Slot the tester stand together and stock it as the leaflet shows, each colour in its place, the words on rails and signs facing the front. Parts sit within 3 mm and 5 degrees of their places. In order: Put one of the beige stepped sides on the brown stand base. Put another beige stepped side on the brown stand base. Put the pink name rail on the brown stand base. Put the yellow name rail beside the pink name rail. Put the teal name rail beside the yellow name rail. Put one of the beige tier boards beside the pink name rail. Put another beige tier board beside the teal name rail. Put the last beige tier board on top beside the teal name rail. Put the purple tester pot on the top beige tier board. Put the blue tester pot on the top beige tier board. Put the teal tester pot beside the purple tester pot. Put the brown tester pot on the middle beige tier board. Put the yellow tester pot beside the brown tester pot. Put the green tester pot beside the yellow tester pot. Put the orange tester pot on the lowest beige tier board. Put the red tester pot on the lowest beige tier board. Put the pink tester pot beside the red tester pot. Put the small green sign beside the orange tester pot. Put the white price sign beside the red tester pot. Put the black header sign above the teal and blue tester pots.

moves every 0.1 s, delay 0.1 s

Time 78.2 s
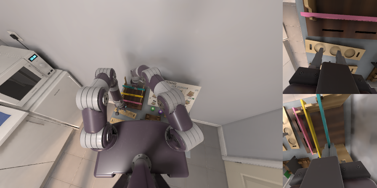C560 R493697377498600501522499598005e518595328 L460721330500600500594500465044e460594328 E500560

R501505499500501501500
hold
hold
R502502498500500501500
R502499498500499501500
R501498498500500501500
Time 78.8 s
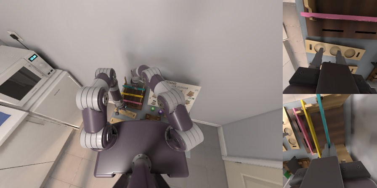C561 R493696376497600501521500598005e519594328 L460721330500600500594500465044e460594327 E500560

hold
R500499498500501500500
R501500499
R501502499
R501503499
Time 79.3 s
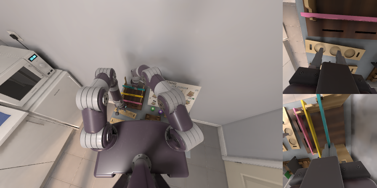C561 R492697376496600501522500598005e519595328 L460721330500600500594500465044e460594327 E500560

R501503499
hold
hold
hold
L497503498
L495508497500499500500
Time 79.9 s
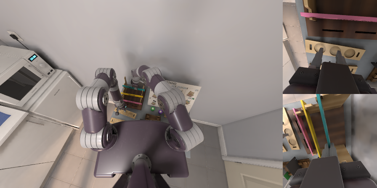C561 R492698376496600501522500597005e519595328 L459722330500600500594500465044e459595327 E500560

L495513497
R501501499 L497516499
R501504499 L499513499
R501507499 L500509499
R502506499
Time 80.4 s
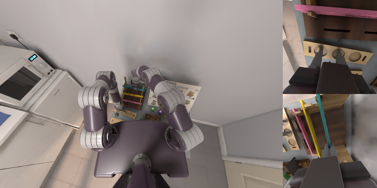C561 R492699376496600501522500597005e519596328 L458729329500600500594500466044e458602328 E500560

R502504499
L501499500
R502504499500500499515 L501499500500500500474
hold
hold
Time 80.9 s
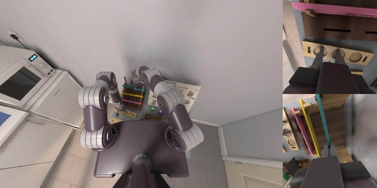C561 R493700376496600501522500597020e519597329 L458729330500600500594500466025e458602328 E500560

hold
R500495498
R500489498
R501481498 L501499499500500500490
R503473498 L501498500
